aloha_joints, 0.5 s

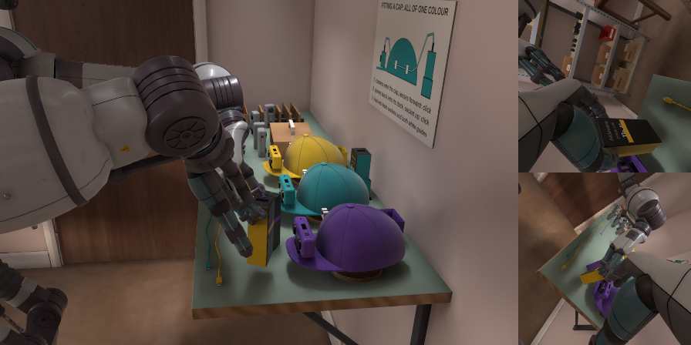R joints 113 80 -71 97 121 -71 -85, 695 -475 246, 43 1 -90, -1 100 0, 119, tips 21 -14 152, 30 130 154, 6 130 155. L joints 111 14 -80 93 76 -50 -41, 739 -278 166, 54 -19 -82, 33 94 -1, 52, tips 22 -22 153, 30 -94 154, 6 -95 154. Torso joints 402. Base. Camera 669 -1065 573, 9 92 -39, 100 -9 0
[1.940, 0.238, -1.388, 1.625, 1.322, -0.864, -0.721, 0.44, 0.022, -0.022, 0.153, 0.030, -0.094, 0.154, 0.006, -0.095, 0.154, 1.975, 1.400, -1.242, 1.686, 2.120, -1.231, -1.485, 1.00, 0.021, -0.014, 0.152, 0.030, 0.130, 0.154, 0.006, 0.130, 0.155, 0.402, 0.000, 0.000, 0.000]

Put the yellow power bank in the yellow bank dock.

[2.010, 0.371, -1.315, 1.618, 1.478, -0.939, -0.827, 0.31, 0.023, -0.050, 0.147, 0.030, -0.075, 0.150, 0.006, -0.085, 0.152, 1.975, 1.400, -1.243, 1.688, 2.119, -1.230, -1.483, 1.00, 0.021, -0.014, 0.152, 0.030, 0.130, 0.154, 0.006, 0.130, 0.155, 0.403, 0.000, 0.000, 0.000]
